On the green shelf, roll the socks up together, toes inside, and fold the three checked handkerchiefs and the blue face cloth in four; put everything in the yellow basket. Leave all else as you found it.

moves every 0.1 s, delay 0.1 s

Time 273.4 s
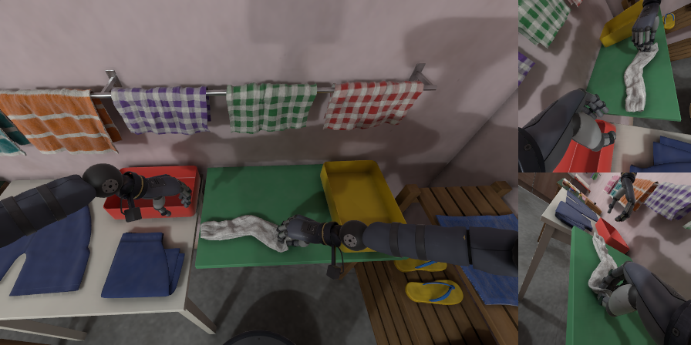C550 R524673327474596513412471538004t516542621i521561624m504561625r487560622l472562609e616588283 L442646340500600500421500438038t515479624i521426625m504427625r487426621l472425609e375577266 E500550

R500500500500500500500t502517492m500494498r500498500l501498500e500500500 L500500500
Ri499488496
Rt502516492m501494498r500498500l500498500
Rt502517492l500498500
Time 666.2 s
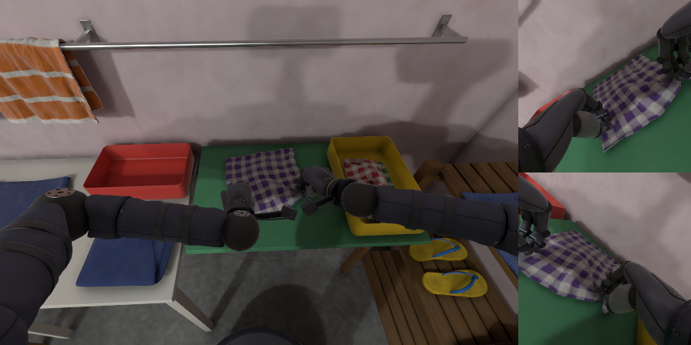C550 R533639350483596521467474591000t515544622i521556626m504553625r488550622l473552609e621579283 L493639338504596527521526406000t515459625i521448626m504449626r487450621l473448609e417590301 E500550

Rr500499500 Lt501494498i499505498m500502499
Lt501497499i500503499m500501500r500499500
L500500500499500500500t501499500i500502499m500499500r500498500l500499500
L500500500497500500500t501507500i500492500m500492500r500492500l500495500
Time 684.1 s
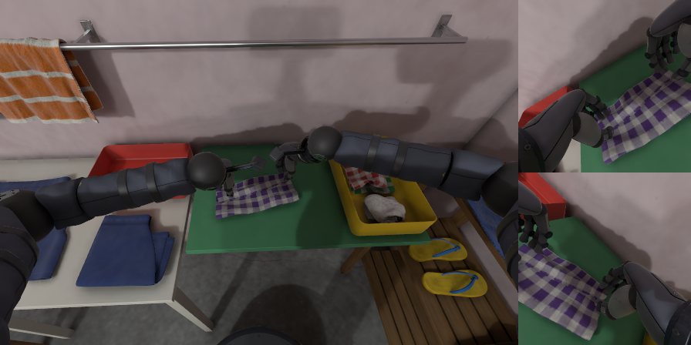C550 R521633362491599495467502594020t516530624i521565625m504564625r488563622l472565609e603572303 L482633347510600500517498402020t515469624i521435625m504434625r487437621l473434610e404585297 E500550

R502509495505500501500t500503500i500499500m500499500 L503509494505500501500t500499501i500502501m500504501
R501509498503500501500t500502500i500498500m500499500 L502509497503500500500t500499500i500499500m500499500r500501500l500501500
R500509499502500501500t500503499m500498500 L500510498t501492498i500503499m500501499
R500509499t499500500m500499500 L500509499501500501500t500498500i500502500m500502500
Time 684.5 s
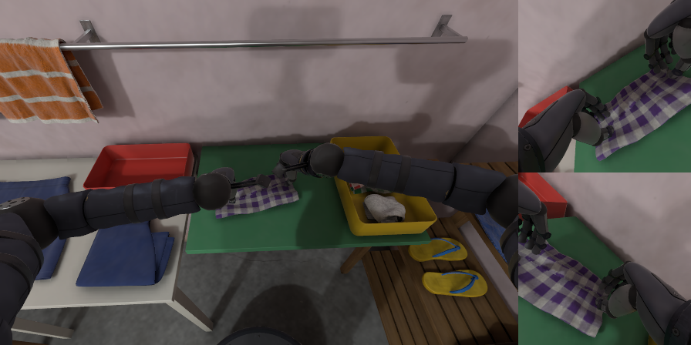C550 R521638360490599502467494594015t515532624i521563625m504562625r488562621l473564609e606575300 L483637345508599507517506402017t515468624i521437625m504436625r487438621l473436610e405588295 E500550

R500509499502500500500t500499500 L500509500502500501500t500493498i500505499m500504499
R500509499 L500509500502500500500t501489496i500507498m500505499e500502499
R500507500501501501500 L500507499t499504501i500499500m500500501
R500505500 L499504500501500500500m500499501
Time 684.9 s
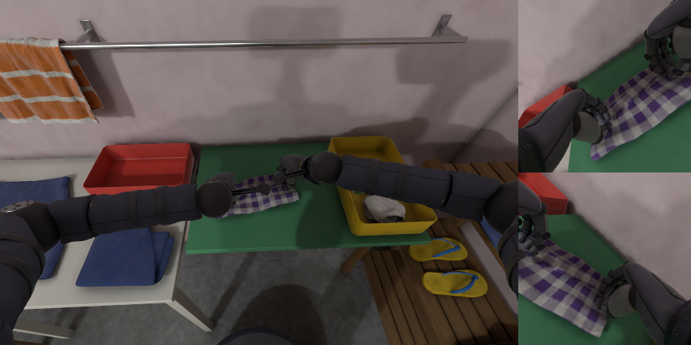C550 R521641360489599504467492594014t515532624i521562625m504561625r488562621l473564609e606578299 L483641345507599510517508402001t516458621i521443624m504441624r487438621l473436610e405590294 E500550

R500503500501500500500 L500503500m500498501
L500501500
hold
R500499500
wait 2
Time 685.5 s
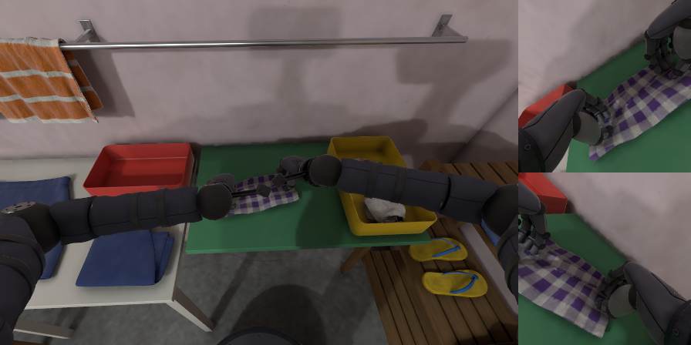C550 R521642360489599505467491594014t515532624i521562625m504561625r488562621l473564609e606579298 L483642345507599510517509402014t514468624i521439625m504439625r487438621l473436610e405590294 E500550

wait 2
L500500500500499501500
R500499500
L500501500500500500500
R500500500
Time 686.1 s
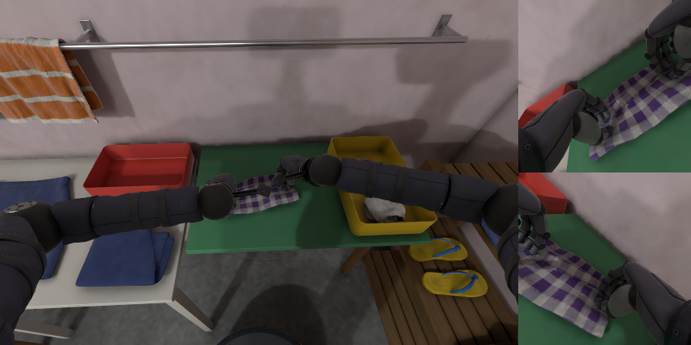C550 R521642360489599505468491594014t515532624i521562625m504561625r488562621l473564609e606579298 L483642345507599510518509402014t514468624i521439625m504439625r487438621l473436610e406590294 E500550

L500501500
L500502500
L501502500
R500501499
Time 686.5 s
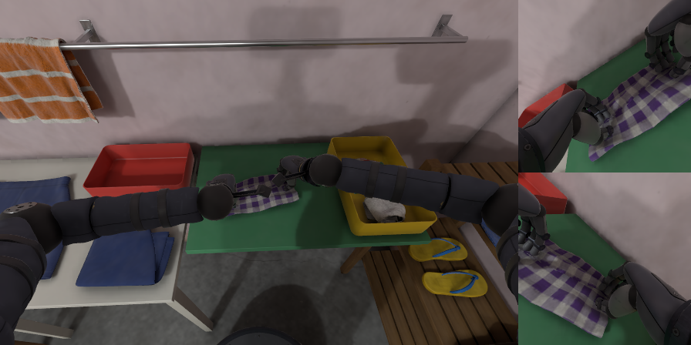C550 R521642360489599505468491594014t515532624i521562625m504561625r488562621l473564609e606579298 L483643345507599510518509402014t514468624i521439625m504439625r487438621l473436610e406591294 E500550

L500502500t501500500
R500500500
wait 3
R500501501t500498500i500502500m500503500r500502500l500502500 L500501501t501503501i500498501m500497500r500497500l500498500
R499501502499500499500 L499502502499500500500t502504501
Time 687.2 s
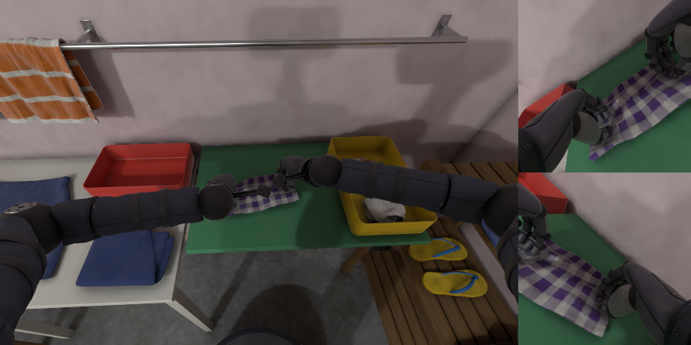C550 R521642360489599505468491594014t515532624i521562625m504561625r488562621l473564609e606579298 L483643345507599510518509402014t514468624i521439625m504439625r487438621l473436610e406591294 E500550

R499502502t500496500i500504500m500504500r500504500l500504500 L499502503t502507500i500496500m500495500r500495500l500495500
R499502503499499500500 L499502503499500500500t502507500m500497500
R499502502498499500500t500496500i500504500m500504500r500504500l500504500 L499503503499500499500t501509500i500495500m500495500r500495500l500495500
R499501502 L500502503499500499500t501508500m500497500
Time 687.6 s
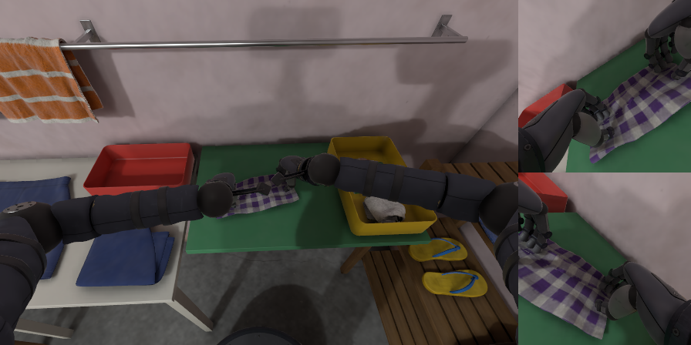C550 R521643361489599504467493594021t515529624i521565625m504565625r488566622l473568609e605579299 L483643346507599509518508402022t515472624i521435625m504434625r487434621l473432610e406590295 E500550

R500501502499500499500t500495500i500504500m500504500r500504500l500504500 L499502502498500500500t501510500i500495500m500495500r500495500l500495500
R500501502 L499502502t501509500i500496500
R499501503t500493500i500503500m500504500r500503500l500503500 L500503503t500510500i500494500m500495500r500496500l500495500
R499501502499500500500t500494501i500502500r500502500 L500503503m500496500
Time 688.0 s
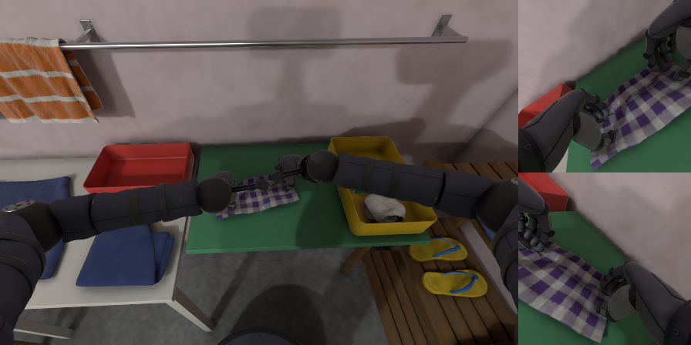C550 R521643361490600502467495594029t515525624i521569625m504569625r488570622l473572609e604579300 L482643347508599507518506402034t516479624i521430625m504430625r487428621l473426610e406590295 E500550

R499502502t500493501i500504500m500504500r500503500l500504500 L499503502499500500500t500510500i500491500m500494500r500495500l500495500
R499502502t500494501r500503500l500503500 L499503502
R499502502t500492500i500504500m500504500r500504500l500504500 L499503503499500500500t500510500i500495500m500495500r500495500l500495499
R499502502499500500500 L500503503t499508501
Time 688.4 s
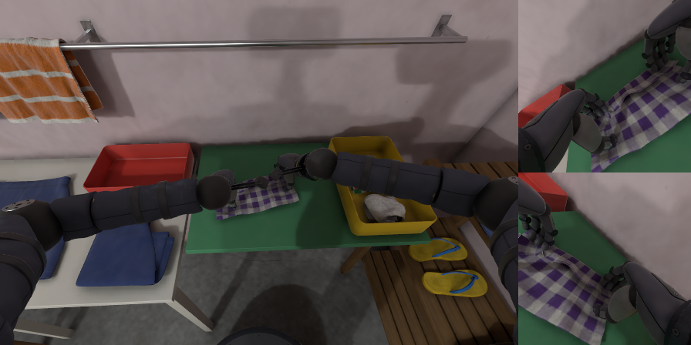C550 R520643362490600501467495594038t515520624i521573625m504573625r488573622l473576609e603579301 L482643349508599506518505402048t516486623i521422625m504424625r487423621l473421610e406590295 E500550

R500502502t500492500i500503500m500504500r500504500l500503500 L500503502t499509500i500497500m500495500r500495500l500495500
R500502502 L499503502t499507500m500497500
R499502502t500493500i500504500m500503500r500503500l500504500 L499503502t499507500i500496500m500495500r500495500l500496500
R499502502500500499500m500502500r500502500 L499503502499500500500m500497500
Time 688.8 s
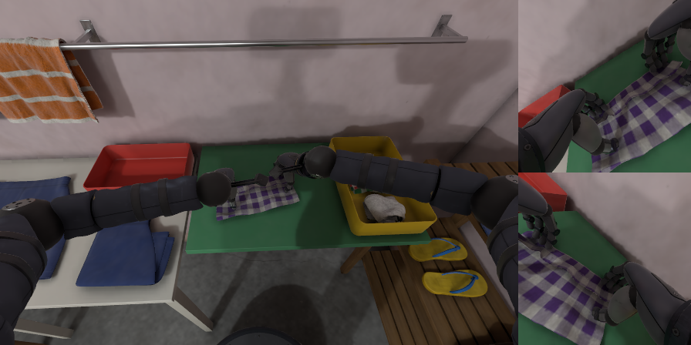C550 R520643363490600500467496594048t515514624i521577625m504577625r488578622l473579609e602578301 L482643350508600505517504402060t516493624i521419625m504419625r487418621l473415609e406589295 E500550

R500502502t501493500i500504500m500504500r500504500l500504500 L500503502t499507500i500495500m500495500r500495500l500496500
R500502502m500503500r500503500 L500503503t499505500
R499502502t500494500i500503500m500504500r500504500l500503500 L499503502t499506500i500495500m500495500r500495500
R499502502t500496500 L499503502l500498499
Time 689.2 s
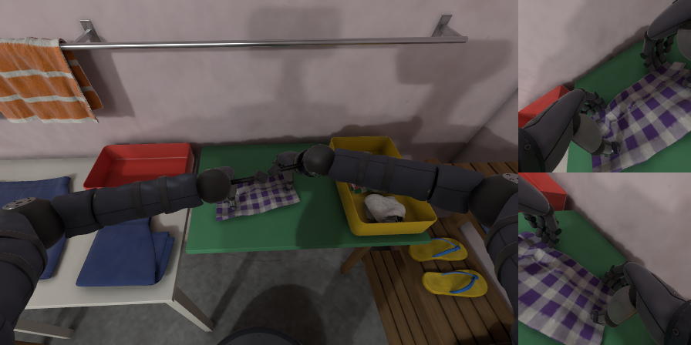C550 R520643364491600500466497594057t516508624i521581625m504581625r487581622l473584609e601578302 L482643351508600504517503402070t515499624i521414625m504414625r487413621l473411609e406589296 E500550

R499502502499500500500t500495500i500504500m500504500r500504500l500503500 L499503503t499505500i500495500m500495500r500495500l500495498
L499503503
R500501501t500498500 Lt500501500
R500501501 Lt500499500l499497499
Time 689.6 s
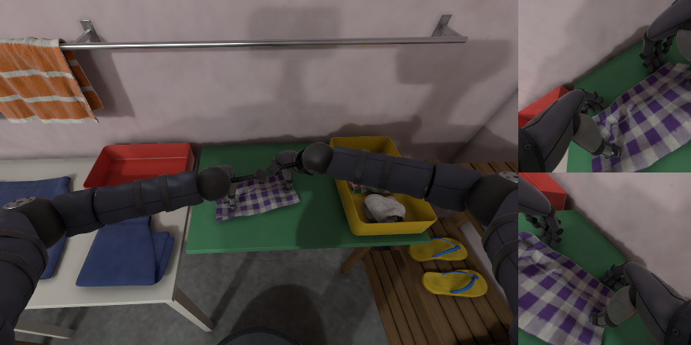C550 R519643365491600499466498594065t515504624i521585625m504585625r487585622l473587609e600578303 L482643353508600504517503402081t515504624i521408625m504409625r487408621l473409608e406589296 E500550

Rt499501500 Lt500497500
Rt499502500 Lt500496500
Rt499503500 Lt500495500
Rt499504500 Lt499494501
Rt499504500 L499502501500500500500t499494501
Rt499504500
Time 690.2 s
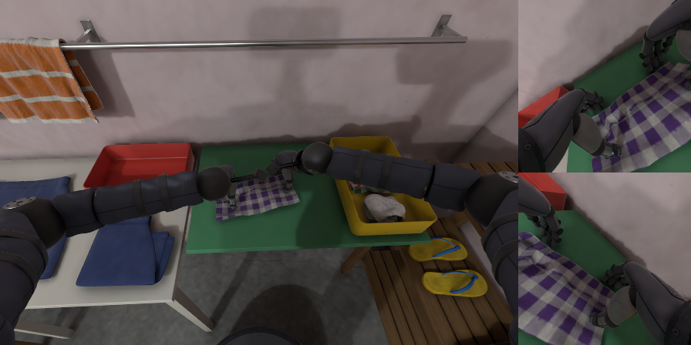C550 R519643365491600499467498594066t515505624i521585625m504586625r487586622l473587609e600578303 L482644353508600504517503402080t515502624i521408625m504408625r487407621l472406607e406589296 E500550

Rt500504500 Lt500494501
Rt500504500
Rt500504500
Rt500504500i500499500m500499500r500499500 L500503500t500495500
R500501500501500502500 Lt500495500
R501500499502499504500t500503500r500498500l500499500
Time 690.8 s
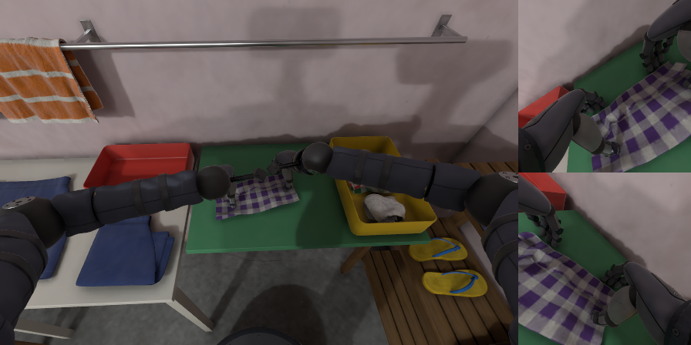C550 R519643365491600499467498594062t515509624i521585625m504586625r487586622l473587609e600578303 L482643353509600504517502402077t515500624i521408625m504408625r487407621l472406607e406589296 E500550

R501499499502498506500m500499500
R501498500503498508500t500503500i500498500m500498500l500498500
R501498501505499508500t500503500m500499500r500495500l500494500 L499503501
R500498501508501506500t500501500r500498500l500497500 Lt501496500
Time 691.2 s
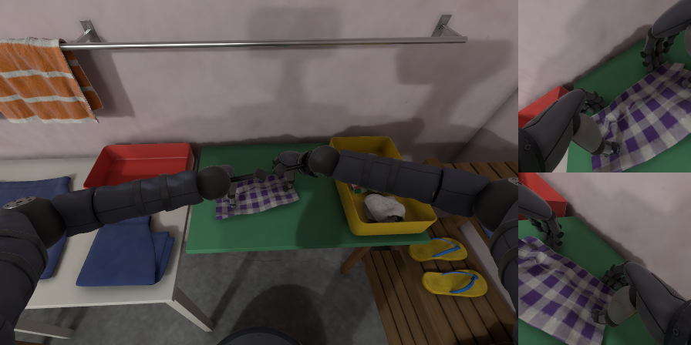C550 R519643365483599502465492593058t515511624i521584625m504584625r487584622l473586609e604579300 L482643353509600504517502402076t514499624i521408625m504408625r487407621l472406607e406589296 E500550

R499498502510502504500t500501500r500495500l499496500
R498498503510502504500t500507500i499496500m500498500r500496500l499498500 Lt501496501
R499499505509502503500t500504500i500495500m500495500l500497500
R499499506508501503500t500504500i500495500r500497500l500497500
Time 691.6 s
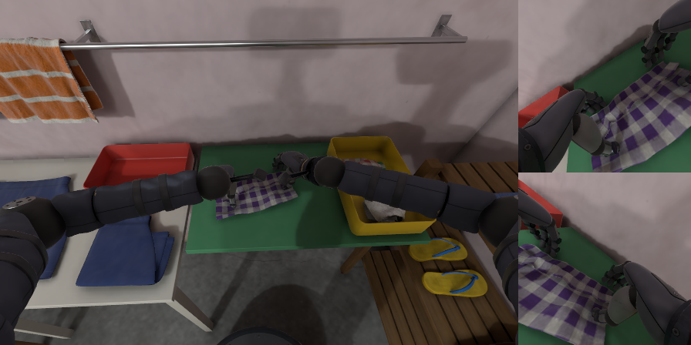C550 R519641366476596515468477592054t515514624i521582625m504583625r487579622l472581609e606585295 L482643353509600504517502402075t515498624i521408625m504408625r487407621l472406607e406589296 E500550

R498499507507501503500t500502500i500495500m500495500r500498500
R499499508506501502500t500499500i500499500m499500500r500497500l500497500 Lt501497500
R498499509504501502500t500505500i500498500m500499500r500496500l500497500
R498498510503501502500t500502500i500498500m500496500r500499500l500499500
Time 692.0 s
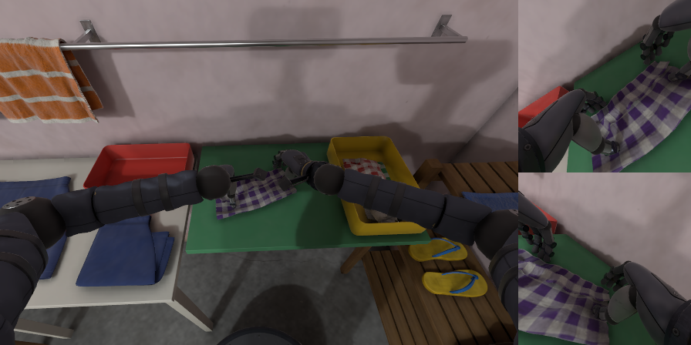C550 R518641369472593526470466589044t515518624i521576625m504578625r488576622l473578609e606590292 L482643353509600504517502402075t515498625i521408625m504408625r487407621l472406607e406589296 E500550

R497499510t500505500i500497500m500498500r500497500l500497500
R497499510501500500500t500499500i500499500m500499500r500500499l500501500
R498498510m500499500r500501500
R498498510 Lt501497501
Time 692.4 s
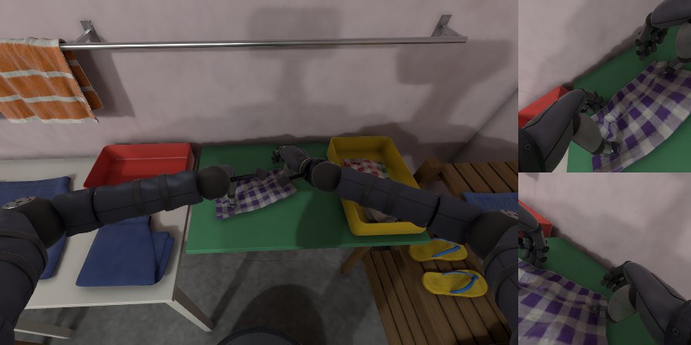C550 R517640374471591529472463589039t515521624i521574625m504576625r488573621l473575609e604591293 L482643353509600504517502402075t515498624i521408625m504408625r487407621l472406607e406589296 E500550

R498497509
R498495507e498492507
R499493506499500499500e499490507 Lt502498500
R500492505e499491506
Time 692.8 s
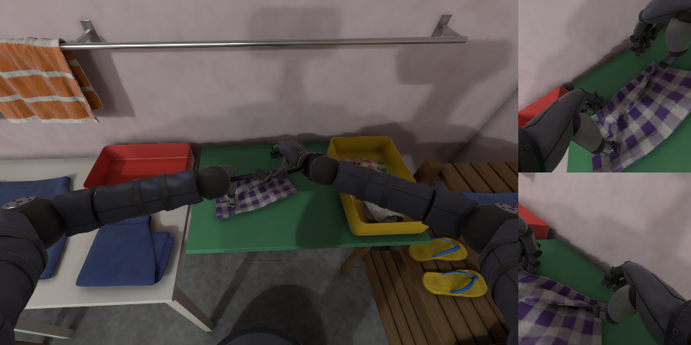C550 R516638377471591529472463588040t515519624i521574625m504575625r487575622l473577609e602589296 L482643353509600504517502402075t515498625i521408625m504408625r487407621l472406607e406589296 E500550

R500491504498500500500
R500491504
R500492504499500499500
R500494503 Lt501498500
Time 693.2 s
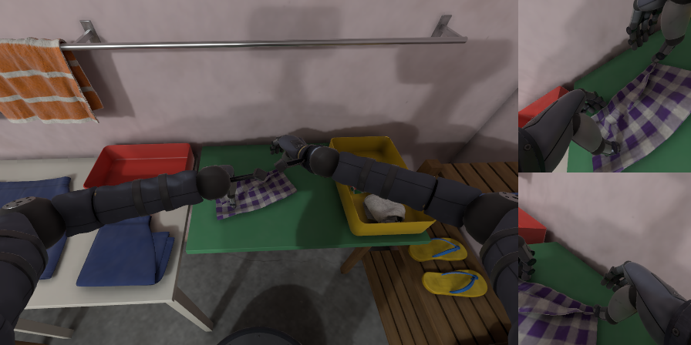C550 R516635379471592527471465589040t515519624i521574625m504575625r488575622l473577609e602585298 L481644353509600504517502402076t515498624i521408625m504408625r487407621l472406607e406589296 E500550

hold
R500499501
hold
hold
